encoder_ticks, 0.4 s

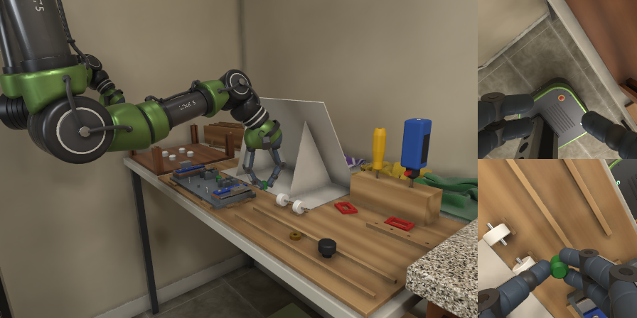R joints -10 -2 103 -25 -70 -140, 510 -192 91, 0 -1 -100, -88 47 0, 8, tips 0 -14 145, 12 10 146, -12 12 146. L joints 52 -8 121 43 -110 103, 326 423 159, 0 0 -100, 75 -66 0, 40, tips 0 29 129, 12 -28 131, -12 -28 131. Torso joints 739. Base. Camera 44 -775 366, 54 80 -28, 82 -57 -5
1936,2031,3216,1759,1257,458,8,0,-14,145,12,10,146,-12,12,146,2642,1955,3425,2535,802,3218,40,0,29,129,12,-28,131,-12,-28,131,739,0,0,2048

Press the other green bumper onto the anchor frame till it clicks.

1726,2031,3215,1748,1243,484,0,0,-6,143,12,5,144,-12,6,144,2642,1955,3425,2535,802,3218,40,0,29,129,12,-28,131,-12,-27,131,739,0,0,2048
